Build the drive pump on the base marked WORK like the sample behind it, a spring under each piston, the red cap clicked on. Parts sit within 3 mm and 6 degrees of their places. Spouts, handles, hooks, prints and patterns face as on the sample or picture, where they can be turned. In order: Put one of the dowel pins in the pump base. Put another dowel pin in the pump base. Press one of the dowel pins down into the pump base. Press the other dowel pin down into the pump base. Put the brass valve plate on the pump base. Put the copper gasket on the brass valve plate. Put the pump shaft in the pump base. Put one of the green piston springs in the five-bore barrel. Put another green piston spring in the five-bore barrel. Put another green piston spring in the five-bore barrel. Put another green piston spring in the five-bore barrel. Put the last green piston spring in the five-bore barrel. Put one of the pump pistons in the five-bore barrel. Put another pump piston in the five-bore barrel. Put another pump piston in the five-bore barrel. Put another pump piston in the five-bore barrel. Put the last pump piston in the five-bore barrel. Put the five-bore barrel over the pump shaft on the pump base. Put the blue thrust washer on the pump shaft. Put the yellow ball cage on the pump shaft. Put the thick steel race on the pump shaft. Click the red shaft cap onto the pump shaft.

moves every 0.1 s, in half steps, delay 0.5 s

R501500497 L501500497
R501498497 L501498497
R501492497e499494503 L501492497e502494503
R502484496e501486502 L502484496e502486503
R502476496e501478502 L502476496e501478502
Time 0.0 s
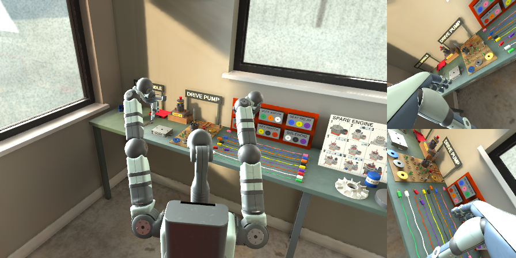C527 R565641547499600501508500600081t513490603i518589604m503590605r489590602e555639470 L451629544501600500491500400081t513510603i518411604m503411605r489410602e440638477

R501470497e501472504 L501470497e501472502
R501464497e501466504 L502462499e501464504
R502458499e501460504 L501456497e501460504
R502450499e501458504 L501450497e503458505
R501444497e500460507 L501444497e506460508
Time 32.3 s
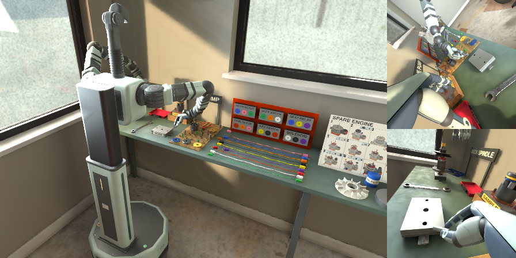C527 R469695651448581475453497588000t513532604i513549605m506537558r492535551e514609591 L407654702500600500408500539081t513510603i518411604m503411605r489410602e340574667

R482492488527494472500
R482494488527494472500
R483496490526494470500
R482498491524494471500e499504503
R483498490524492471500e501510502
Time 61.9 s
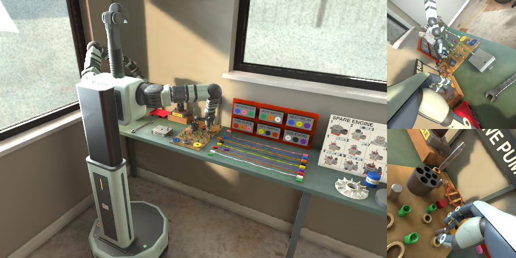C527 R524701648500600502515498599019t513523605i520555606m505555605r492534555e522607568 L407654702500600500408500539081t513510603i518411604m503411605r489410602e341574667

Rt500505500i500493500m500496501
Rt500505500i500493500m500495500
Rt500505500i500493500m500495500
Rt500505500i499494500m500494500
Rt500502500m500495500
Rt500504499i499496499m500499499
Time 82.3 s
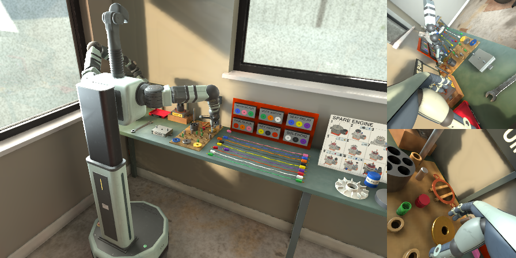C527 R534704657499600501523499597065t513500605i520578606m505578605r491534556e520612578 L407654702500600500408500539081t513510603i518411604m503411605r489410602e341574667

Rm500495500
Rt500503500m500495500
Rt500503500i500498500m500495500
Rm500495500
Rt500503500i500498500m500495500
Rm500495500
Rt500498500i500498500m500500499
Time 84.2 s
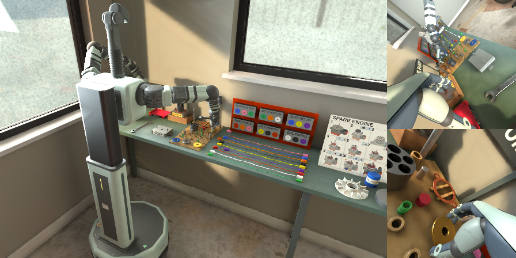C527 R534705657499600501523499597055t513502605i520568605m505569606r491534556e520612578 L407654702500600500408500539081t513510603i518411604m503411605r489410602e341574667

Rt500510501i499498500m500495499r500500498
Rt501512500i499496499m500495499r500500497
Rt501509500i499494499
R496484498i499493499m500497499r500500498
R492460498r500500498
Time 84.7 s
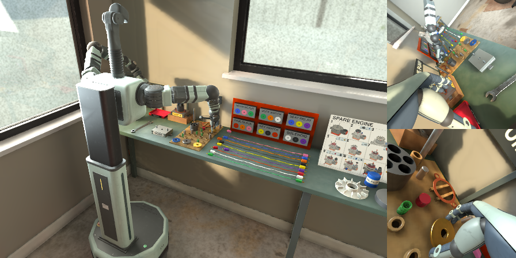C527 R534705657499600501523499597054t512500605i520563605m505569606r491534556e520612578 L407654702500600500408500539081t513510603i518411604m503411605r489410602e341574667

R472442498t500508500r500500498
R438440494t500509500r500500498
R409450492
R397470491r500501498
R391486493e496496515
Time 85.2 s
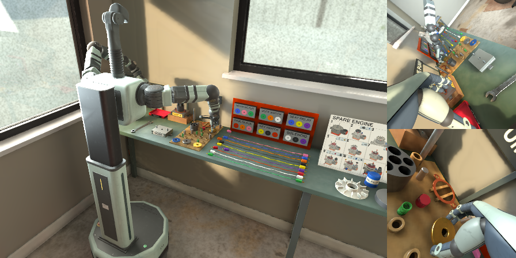C527 R534703657499600501523499597049t513503605i520564605m505566605r491534552e520612578 L407654702500600500408500539081t513510603i518411604m503411605r489410602e341574667

R388494492
R388498492t501509500r500501498
R388498492
R388498492
R388498492
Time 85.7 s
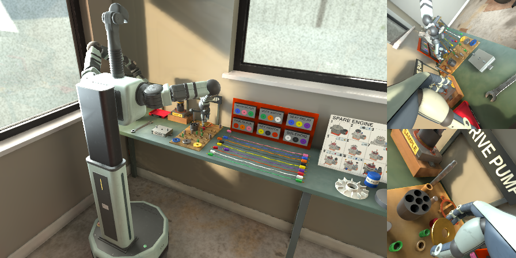C527 R514692656499600502523499597049t512503605i520564605m505565605r491534549e521603574 L407654702500600500408500539081t513510603i518411604m503411605r489410602e341574667

R389498491e462500575
R391498493e453506581
R391500493
R389502491
R397506491
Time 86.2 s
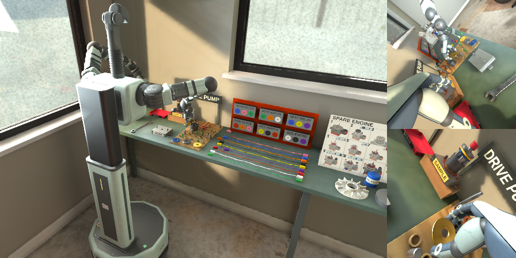C527 R485692654499600501523499597049t512503605i520564605m505565605r491536547e517602584 L407654702500600500408500539081t513510603i518411604m503411605r489410602e341574667

R408514493
R431522494
R461532496e463534528
R485528496e488532508
R497516495
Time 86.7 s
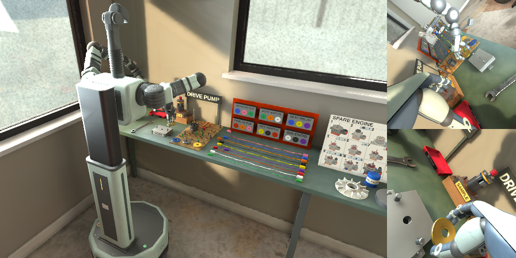C527 R457692653499600501523499597049t512503605i520564605m505565605r491536547e503603605 L407654702500600500408500539081t513510603i518411604m503411605r489410602e341574667

hold
hold
hold
R501502502501500502500
R502508506
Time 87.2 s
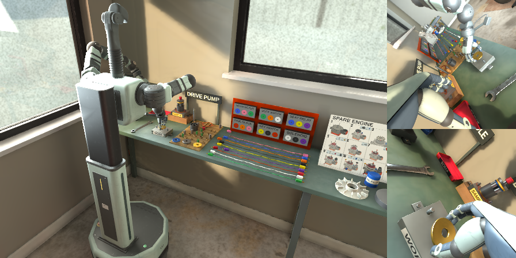C527 R444699652499600500523500597049t512503605i520564605m505565605r491536547e489609617 L407654702500600500408500539081t513510603i518411604m503411605r489410602e341574667

R503510505502500503500
R502508503
R502504499499500503500
hold
hold
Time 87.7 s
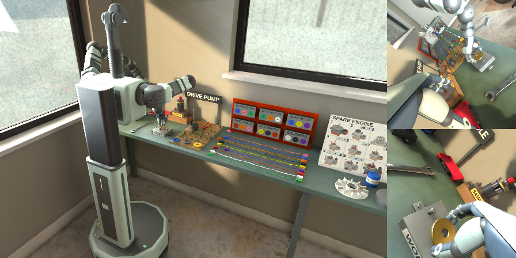C527 R444700653498600501523500597049t512503605i520564605m505565605r491536547e489610617 L406654702500600500408500539081t513510603i518411604m503411605r489410602e341574667

hold
Rt500504500i500497499m500499500
R501500497t500501500i500499500m500499500
Rt500499500i500501500m500501500
Rm500501500
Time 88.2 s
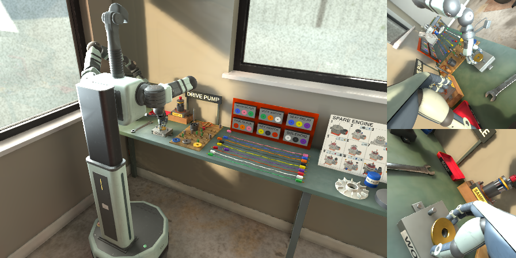C527 R444701654496600501523500597049t512503605i520564605m505565605r491536547e491611616 L407654702500600500408500539081t513510603i518411604m503411605r489410602e341574667

Rt500499500i500501500m500502500
Rt500499500i500502500m500502500
Rt500495500i500507500m500507500r500499502
Rt500492500i500513500m500513500r500499504
Rt500490499i500516500m500515501r500498505
Ri500512500m500514500r500499505
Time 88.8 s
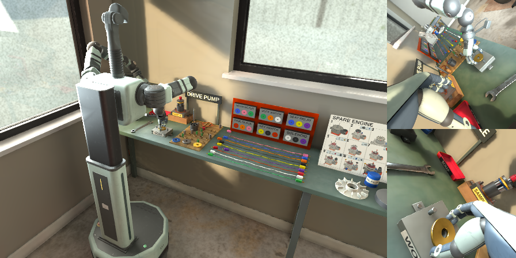C527 R444702654496600501523500597052t512501604i520565605m505566605r491536547e491611616 L407654702500600500408500539081t513510603i518411604m503411605r489410602e341574667

Ri500510499m500513500r500500504
Rm500506500r500500503
hold
Rm500499500
R501482497
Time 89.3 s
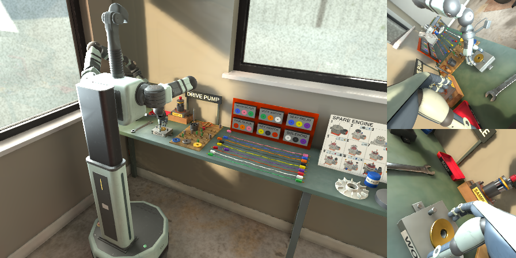C527 R444701654496600501523500597073t512493604i520578606m505579605r491534551e491611616 L407654702500600500408500539081t513510603i518411604m503411605r489410602e341574667

R501452497500498500500
R506420501502496499500t501500500
R512402504502492499500e523426474
R529400507499490498500e543434456
R552406513499488498500e561442434
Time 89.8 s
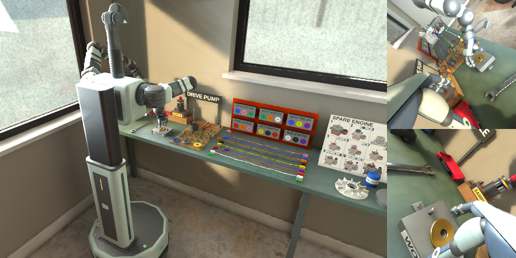C527 R444701654496600501523500597081t512490603i520588605m505589605r491534555e491611616 L407654702500600500408500539081t513510603i518411604m503411605r489410602e341574667

R575428521500486500500
R590452528500484500500
R602472532500484500500
R605486532500484500500
R606494534499482498500
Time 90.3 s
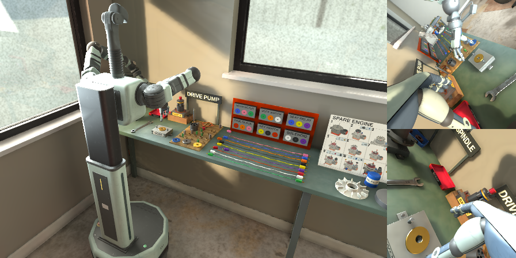C527 R448680655497600501517500599081t513490603i520588605m505589605r491534555e496597611 L406654702500600500408500539081t513510603i518411604m503411605r489410602e341574667

R604496535501482497500
R603496534502482499500
R603498534502482499500e512520482
R605498532502482499500
R605500532499482498500
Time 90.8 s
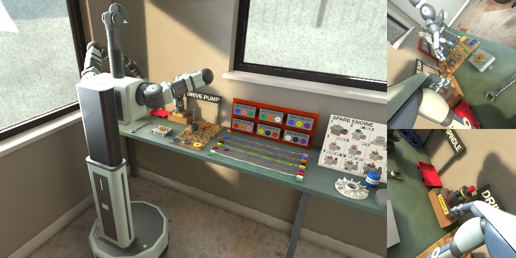C527 R473670663497600501503499600081t513490603i520588605m505589605r491534555e512593590 L407654702500600500408500539081t513510603i518411604m503411605r489410602e341574667

R601508535499484498500
R596524534500484500500
R585548529502484499500
R568572521502486499500
R545588513502488499500
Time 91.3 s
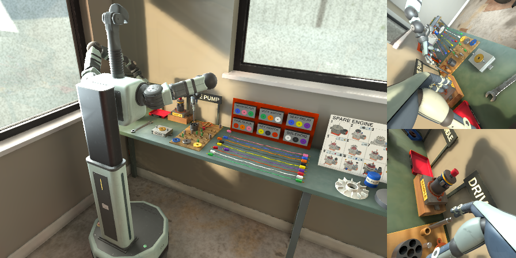C527 R501670672498600501487498599081t513490603i520588605m505589605r491534555e517597583 L407654702500600500408500539081t513510603i518411604m503411605r489410602e340574666

R523592506502490499500
R507582500502492499500
R501570497502494499500
R498546497
R498520497
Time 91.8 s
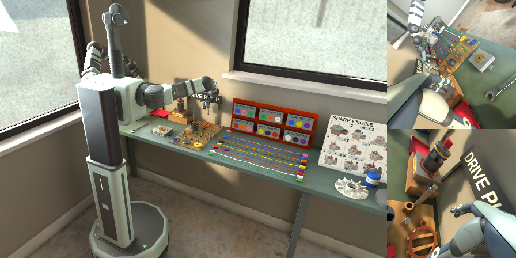C527 R523682680499600501473499596081t513490603i520588605m505589605r491534555e513605593 L407654702500600500408500539081t513510603i518411604m503411605r489410602e340574666

hold
hold
hold
hold
R498508497
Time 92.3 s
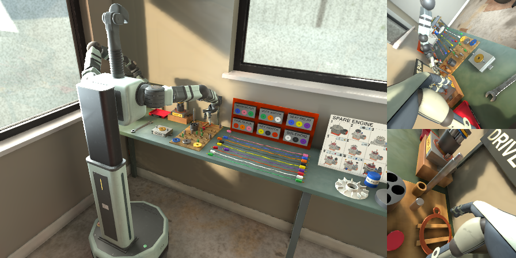C527 R525699680499600501467499595081t513490603i520588605m505589605r491534555e508619600 L407654702500600500408500539081t513510603i518411604m503411605r489410602e340574666

R498518497
R498522497
R498518497
R499514498
R498510497
R499504496
R498500497
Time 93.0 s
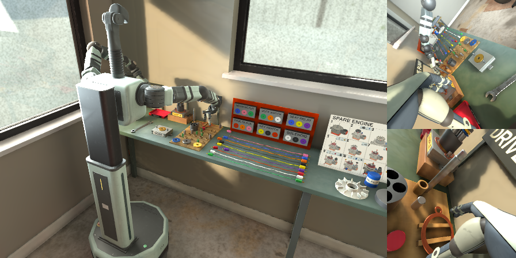C527 R525701680500600501468498595081t513490603i520588605m505589605r491534555e507621600 L407654702500600500408500539081t513510603i518411604m503411605r489410602e340574666

hold
hold
hold
hold
hold
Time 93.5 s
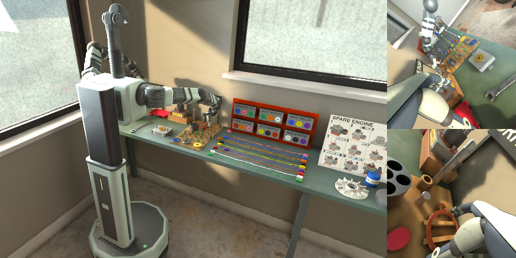C527 R525705680500600501468499595081t513490603i520588605m505589605r491534555e505624601 L407654702500600500408500539081t513510603i518411604m503411605r489410602e340574666

R497496495
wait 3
Rt500506501i500498500m500499500
Rt500509501i500495501m500495500
Ri500494500
Rt499506500i500494500m500495500
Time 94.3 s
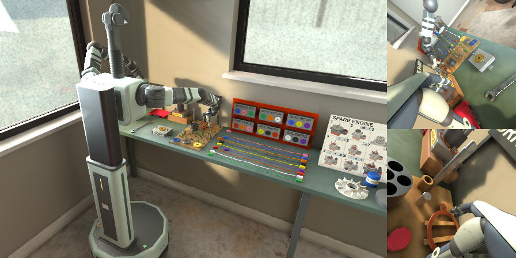C527 R525705680500600501468499595081t513490603i520588605m505589605r491534555e505624601 L407654702500600500408500539081t513510603i518411604m503411605r489410602e340574666

Rt499501500i500501500m500495500
Rt500503501i500498501m500499500
Rt500507501i500495501m500498500r500500499
Rt500509501r500500498
R498494497m500497500r500500497
R498470497
R498442497t501507501i499496501r500500498
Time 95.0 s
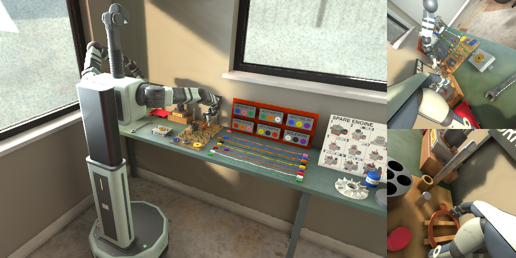C527 R525705680500600501468499595075t513497604i520584605m505584605r491534555e505624601 L407654702500600500408500539081t513510603i518411604m503411605r489410602e340574666

R499414498r500501498
R498398497e518438483
R492388496e515434480
R483390492e513434477
R460406484e515438468
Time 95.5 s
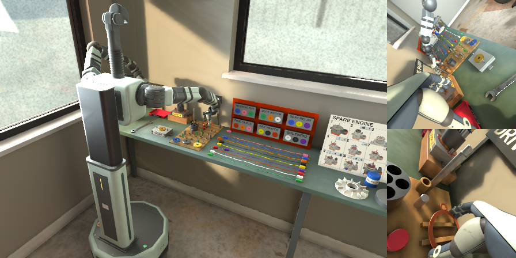C527 R525702680500600501468499595073t512498604i521583605m505584605r491534552e506622601 L407654702500600500408500539081t513510603i518411604m503411605r489410602e340574666

R436428474
R414460467
R401496461
R398518461
R398528461
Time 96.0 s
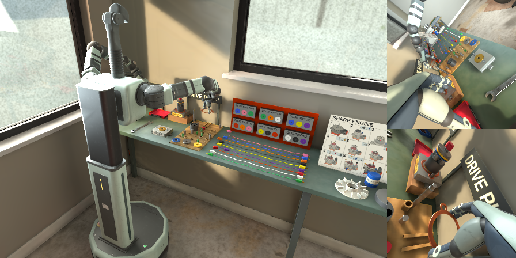C527 R522676680500600502468498595073t513498605i520583605m505584605r491535551e512605594 L407655702500600500408500539081t513510603i518411604m503411605r489410602e340574666

R399532463
R399532463e500518507
R399532463e497520514
R399532463e493518522
R399532463e489518530
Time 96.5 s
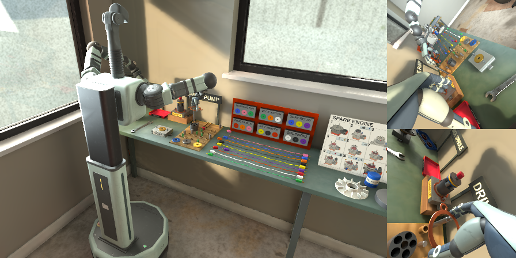C527 R499672671500600502468498595073t513498605i520583605m505584605r491535551e516597584 L407654702500600500408500539081t513510603i518411604m503411605r489410602e340574667

R399532463
R402534463
R405536464
R417536467
R429538471
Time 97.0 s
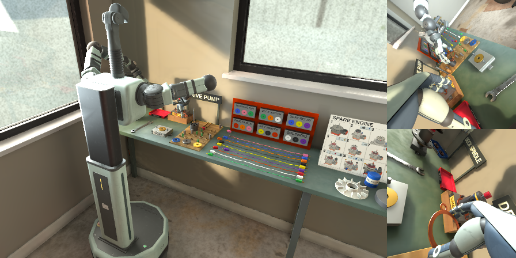C527 R473680662499600501468498595073t513498605i520583605m505584605r491535551e516600585 L407654702500600500408500539081t513510603i518411604m503411605r489410602e341574667

R449540479
R469538487
R488522494
R498508497
hold
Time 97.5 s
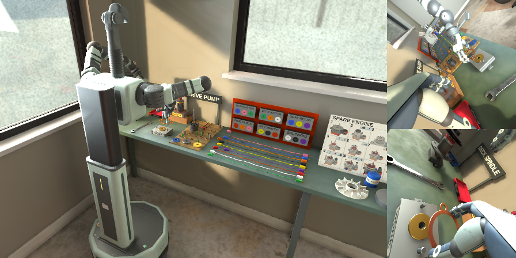C527 R450690654499600501468499595073t513498605i520583605m505584605r491535551e510605596 L407654702500600500408500539081t513510603i518411604m503411605r489410602e341574667

R501498497
R501498497
R499502496498502501500
R501506494497504502500e502514496
R501508494e505514497
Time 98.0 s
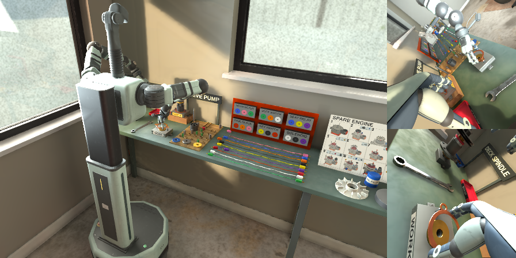C527 R444696652499600501468499595073t513498605i520583605m505584605r491535551e507611602 L407654702500600500408500539081t513510603i518411604m503411605r489410602e341574667

R502506496
R501506497
R501508497
R499512498
R499514498
R501510497
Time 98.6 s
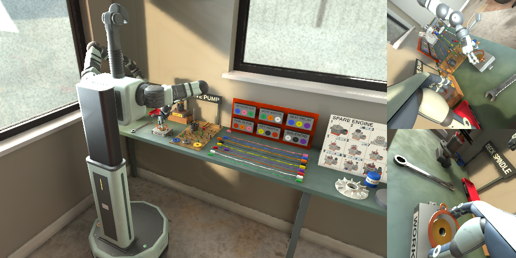C527 R444698651498600499470500595073t513498605i520583605m505584605r491535551e507613601 L407654702500600500408500539081t513510603i518411604m503411605r489410602e341574667

R501504497
hold
hold
Rt499506501m500497501r500501499
hold
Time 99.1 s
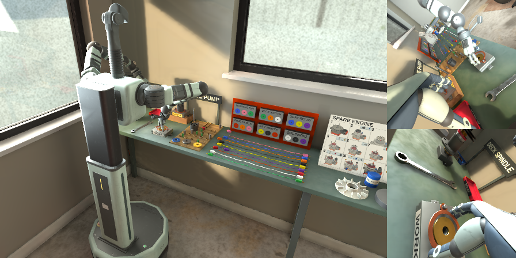C527 R444701651498600499470500595073t513498605i520583605m505584605r491535551e507615601 L407654702500600500408500539081t513510603i518411604m503411605r489410602e341574667

hold
R502500499
hold
hold
hold
Rt500503500i500498500m500498500
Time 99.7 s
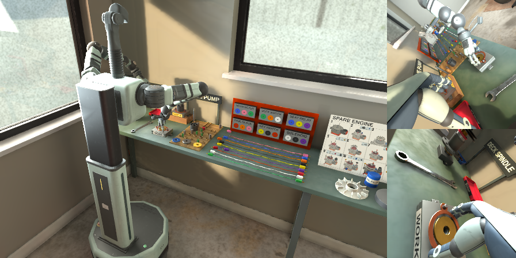C527 R444701651498600499470500595073t513498605i520583605m505584606r491535550e507615601 L407654702500600500408500539081t513510603i518411604m503411605r489410602e341574667

Rt501500500i500500501m499500500
Rt500499500i500501500m500501500
Rm500501500
Rt500499500i500500499m500502500
Rt500499500i500503499
Rt500496500i500507498m500505500
Ri500508497
Ri500505498m500504500
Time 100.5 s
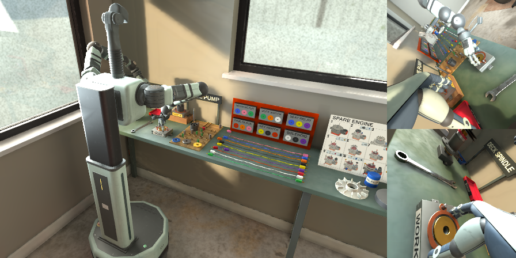C527 R444701651498600500470500595076t513497604i520585606m505585605r491536550e507615601 L407654702500600500408500539081t513510603i518411604m503411605r489410602e341574667

hold
hold
hold
R499490498i500503499
R499478498
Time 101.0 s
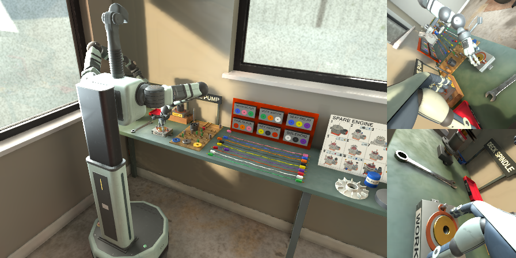C527 R444701651498600500470500595081t513493604i520587605m505589606r491536550e507615601 L407654702500600500408500539081t513510603i518411604m503411605r489410602e341574667

R499466498t500499500m500499500r500499502
R501464497r500499504
R501472497t500499500m500498500r500499504
Rt500499500m500499500r500499503
hold
Rr500500501
Rr500500501
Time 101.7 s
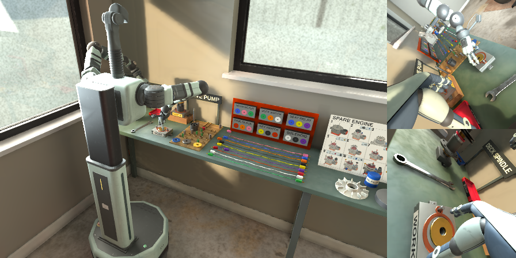C527 R444698651498600500470500595081t512492604i519586605m505590606r491535550e507612601 L407654702500600500408500539081t513510603i518411604m503411605r489410602e341574667

R499496498
R499490498e500494500 L501500497e506498505
R501480497e502486499 Le506494508
R501472497e502476499 Le508490512
R501466497e500470500 Le508486512
R499462498e498464501 Le511484512
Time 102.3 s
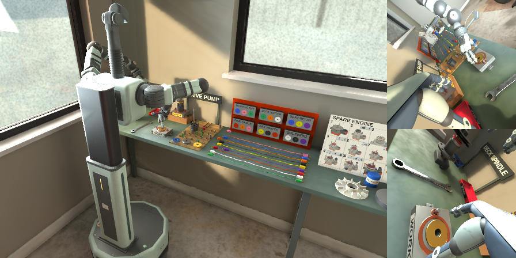C527 R444694651498600499470500595081t512491604i519587605m505589605r491534555e507610601 L407654702500600500408500539081t513510603i518411604m503411605r489410602e341574667

R499462498e498464501 Le511484512
R499462498e498464501 Le509486513
R501466497e500468500 Le508486512
R501474497e500476500 Le508490509
R501482497e500484500 L501498497
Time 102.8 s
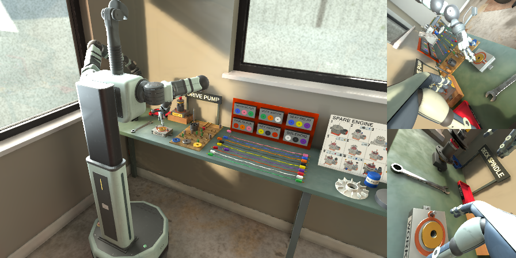C527 R444689651498600499470500595081t512490604i519587605m505589605r491534555e507605601 L407654702500600500408500539081t513510603i518411604m503411605r489410602e341571668

hold
hold
hold
R509474506502502499500t500506501i500498500m500497500
R522454514502504499500t500510501i500494500m500494500
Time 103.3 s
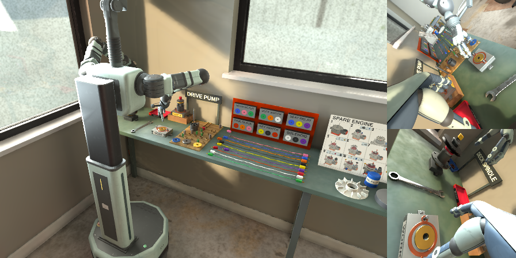C527 R444680651498600499470500595081t512490604i519587605m505589605r491534555e507596601 L407655702500600500408500539081t513510603i518411604m503411605r489410602e343567671

R545450527499510498500t500512501i500492500m500491500
R567462537499514498500t500511500i501492499m500490500
R582472548500518500500t500510500i501492500m500489500
R587484549500520500500t500510500i500491500m500489500e516498477 L501498497
R586488550502522499500t500511500i500490500m500489500
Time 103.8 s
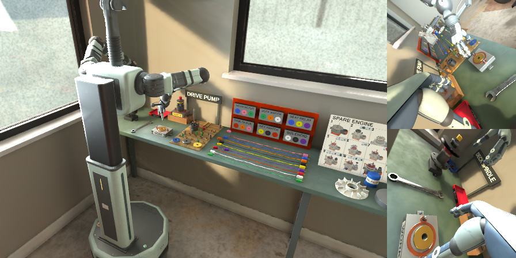C527 R445678652498600500470500595081t512492604i519586605m505588605r491534555e507594601 L407655702500600500408500539081t513510603i518411604m503411605r489410602e343567671

R584490549502524499500t500511500i500490500m500489500
R583490550502524499500t500509500i500490500m500489500
R584492552502522499500t500501499i500498499m500498499
R584492552502520499500t500505499i500496499m500496499r500500498
R583494550501520497500t500502500i500497500m500497500r500500501
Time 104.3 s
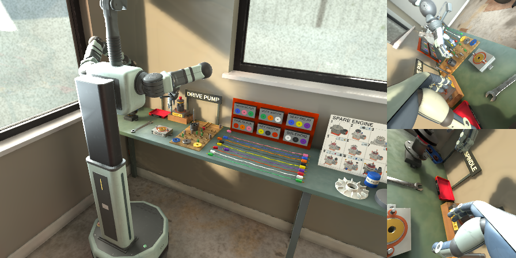C527 R461669662499600500483500598051t513509605i520572606m505573606r491534555e511587595 L407654702500600500408500539081t513510603i518411604m503411605r489410602e343567671

R577500544501518497500t500502500i500498500m500498500r501500500
R566508540500514500500t500504500i500497500m500498500r500500498e489522520
R549518529500510500500t500499500i500501500m501500500r500500501
R534524518502506499500t500503500i500498500m500498500r499500500
R515518507t500498500i500499500m500499500r500500502
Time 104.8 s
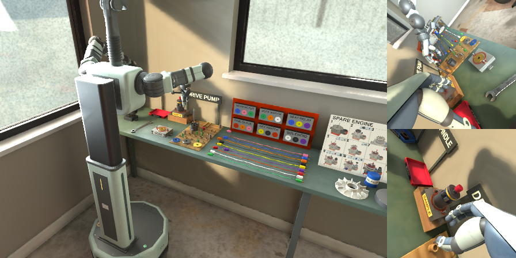C527 R484666676499600501503499600029t513519604i520561605m505561605r491534555e511586595 L407654702500600500408500539081t513510603i518411604m503411605r489410602e343566671

R504506499i500499500
hold
hold
R499514498
R499532498
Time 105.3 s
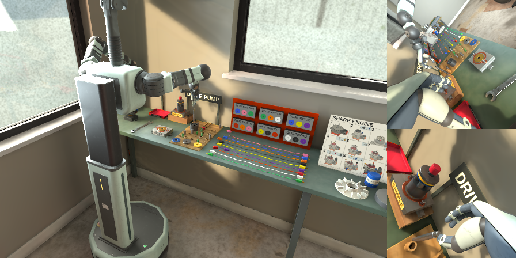C527 R499670686500600501514499599023t512522604i520558605m505558605r492534555e509590599 L407654702500600500408500539081t513510603i518411604m503411605r489410602e343566671

R499546496
R499544496
R501540497
R499536498
R499532496
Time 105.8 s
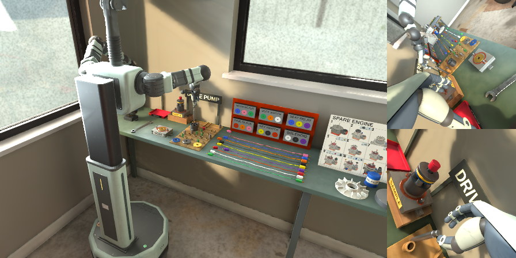C527 R500671686500600501514498599024t512521604i520557605m505557605r492534556e509591599 L407654702500600500408500539081t513510603i518411604m503411605r489410602e343566671

R498526497
R501520497
R499514498
R499508498
hold
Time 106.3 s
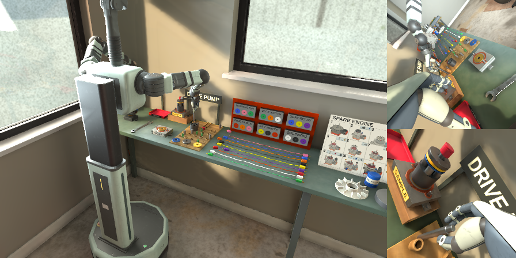C527 R500683686500600501514499599024t512521604i520557605m505557605r492534556e507598601 L407654702500600500408500539081t513510603i518411604m503411605r489410602e343566671

R501498497
hold
hold
hold
Rt500503500i500497500m500497500
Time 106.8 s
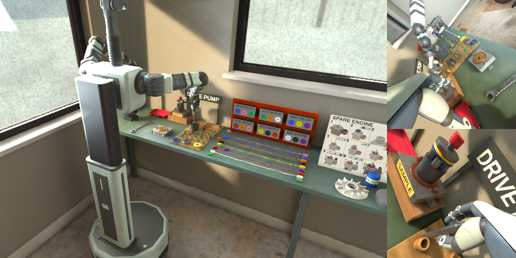C527 R500688686500600501514499599024t512521604i520557605m505557605r492534556e506601602 L407654702500600500408500539081t513510603i518411604m503411605r489410602e343566671

Rt500505500i500496500m500496500
Ri500496500m500496500
Rt500504500i500496500m500495500
Rt500504500i500496500m500496500
Rt500504500i500496500m500495500
Rt500504500i500495500m500495500
Rt500499500i500495500m500499500
Rt500501500i500498500m500499500
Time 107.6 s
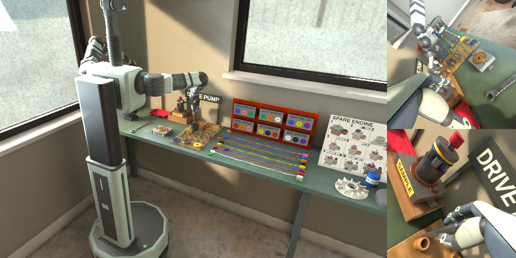C527 R500688686500600501514499599016t513525604i520553605m505553605r492534556e506601602 L407654702500600500408500539081t513510603i518411604m503411605r489410602e343566671

Rt501507498i499499499m500498499r500500499
Rt501509498m500497499r500500497
hold
R499484498i500497499m500496498
R499460498r500500498
